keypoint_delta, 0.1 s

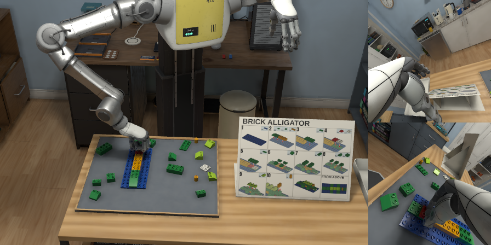R -176 1183 1445, 0 100 0, 100 0 -10, 0, tips 18 43 123, 20 57 123, 7 47 80, -11 44 71. L 325 670 1412, 0 100 0, -36 0 93, 104, tips 9 10 133, 25 -112 135, 6 -113 135, -11 -113 131. Base. Camera 1222, 0 58 81, 100 -1 0

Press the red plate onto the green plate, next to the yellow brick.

R499504500t500503499i500496499m500500496r500500498 L500500500500500500500500500 B500500500
